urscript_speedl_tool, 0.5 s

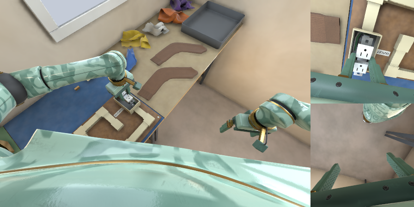R 330 531 141, 0 100 -1, -99 0 14, 110. L -142 550 321, 0 100 0, -63 0 -77, 31. Base. Camera 645, 0 89 45, 100 0 0

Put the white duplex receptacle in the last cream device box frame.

speedl(in_tool([0.000, 0.000, 0.000, 0.00, 0.00, 0.00]), a=5) # right
rq_move(0) # right
speedl(in_tool([-0.002, 0.000, 0.017, 0.00, -0.03, 0.00]), a=5) # left
rq_move(206) # left
set_base([0.000, 0.000, 0.000])
